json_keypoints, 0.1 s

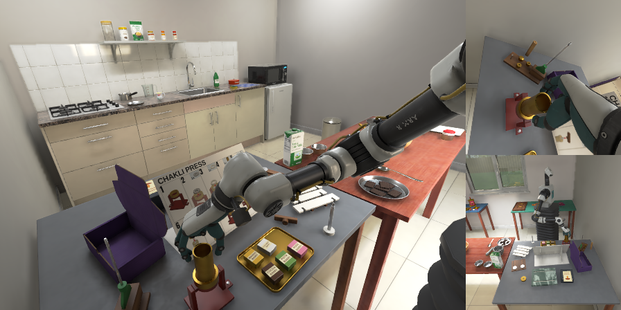R 395 -417 168, 0 -1 -100, 97 -23 0, 54, tips 15 12 124, 24 81 125, 7 81 126, -10 41 63, -22 39 59. Base. Camera 431 -17 594, -26 -87 -41, -95 31 -5
{"arm": {"points": [395.5, -415.3, 288.0, 359.7, -408.5, 167.9, 431.2, -425.4, 168.1], "thumb": [14.7, 12.3, 124.2], "index": [23.9, 80.8, 125.4], "middle": [6.7, 81.0, 125.7], "ring": [-10.2, 40.5, 63.4], "little": [-21.8, 39.2, 58.7]}, "base": [0.0, 0.0, 0.000]}

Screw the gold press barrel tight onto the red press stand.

{"arm": {"points": [394.8, -416.1, 288.7, 359.3, -422.3, 168.5, 432.0, -410.5, 169.0], "thumb": [14.8, 12.5, 124.2], "index": [23.8, 80.9, 125.4], "middle": [6.5, 81.5, 125.7], "ring": [-10.2, 40.5, 64.9], "little": [-20.8, 39.2, 59.7]}}
